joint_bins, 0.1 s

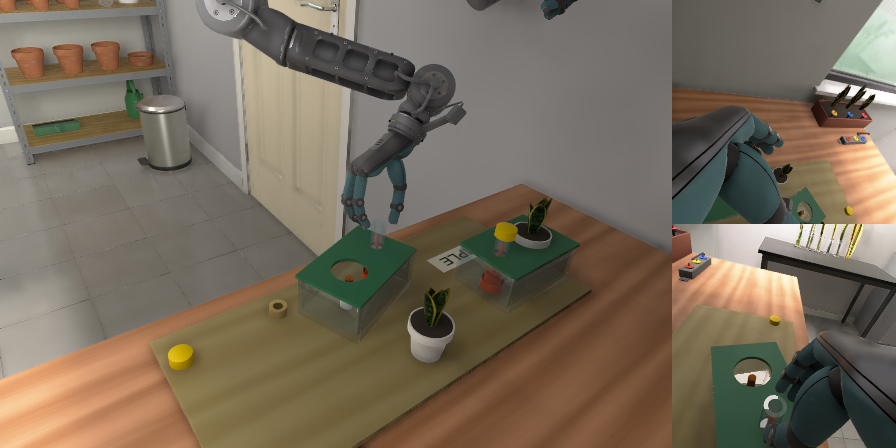R joints 17 6 -48 70 -17 -102 155, 454 -166 140, 31 -11 -94, -28 -96 2, 35, tips 15 22 125, 22 72 126, 4 71 125, -12 69 122. L joints 19 22 -22 116 54 -75 57, 485 25 488, -25 -79 -57, -96 11 27, 96, tips 15 12 123, 21 -106 124, 4 -106 125, -13 -107 122. Torso joints 708. Camera 942 -614 541, -68 50 -54, 57 82 4

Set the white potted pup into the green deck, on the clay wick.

127 129 128 131 128 126 128 93 128 129 128 128 128 128 128 128 128 128 128 128 128 128 128 128 128 128 128 255 128 128 128 128 128 128 128 128 128 128 128 128 128
